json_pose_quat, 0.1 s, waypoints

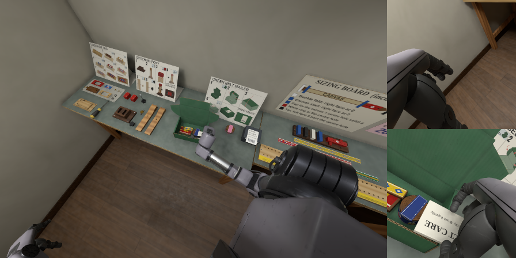R 370 -398 987, 7 2 -100, 35 -94 0, 30, tips 15 16 110, 24 78 112, 5 45 64, -12 43 56, -28 40 52. L 593 425 1109, 0 0 -100, -100 0 0, 96, tips 15 12 123, 26 -105 124, 5 -106 125, -16 -106 122, -40 -102 103. Base. Head -52 62. Camera 199 -51 1802, 29 -37 -88, -79 -61 0
{"right": {"position": [0.370, -0.398, 0.987], "rotation": [0.005, -0.984, -0.176, -0.034], "gripper": 0.030, "thumb": [0.015, 0.016, 0.110], "index": [0.024, 0.078, 0.112], "middle": [0.005, 0.045, 0.064], "ring": [-0.012, 0.043, 0.056], "little": [-0.028, 0.040, 0.052]}, "left": {"position": [0.593, 0.425, 1.109], "rotation": [0.001, -0.707, 0.707, 0.000], "gripper": 0.096, "thumb": [0.015, 0.012, 0.123], "index": [0.026, -0.105, 0.124], "middle": [0.005, -0.106, 0.125], "ring": [-0.016, -0.106, 0.122], "little": [-0.040, -0.102, 0.103]}, "base": [0.000, 0.000, 0.000], "head": [-0.914, 1.081]}

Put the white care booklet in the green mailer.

{"right": {"position": [0.429, -0.398, 1.003], "rotation": [0.007, -0.976, -0.217, -0.034], "gripper": 0.015, "thumb": [0.016, 0.024, 0.109], "index": [0.023, 0.070, 0.109], "middle": [0.005, 0.045, 0.063], "little": [-0.027, 0.040, 0.052]}, "left": {"position": [0.592, 0.425, 1.108], "rotation": [0.000, -0.707, 0.707, 0.000]}}
